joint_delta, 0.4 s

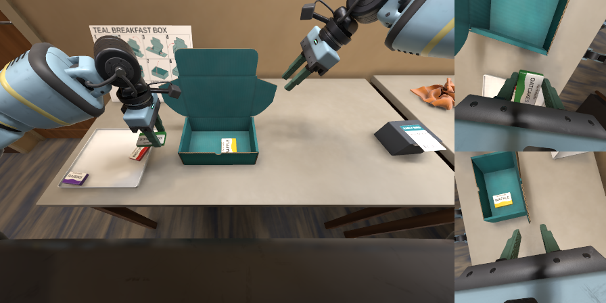R joints 137 38 -103 74 -57 70 -59, 636 -184 228, 12 47 -88, 99 -2 12, 40. L joints 110 43 -74 106 -94 102 -24, 499 206 133, -1 0 -100, -100 -7 1, 49. Torso joints 369. Base. Head 0 55. Camera 200 0 479, 57 0 -82, 0 -100 0

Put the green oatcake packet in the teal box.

R499500500500500499500500 L517339465384474484522497 B500500500
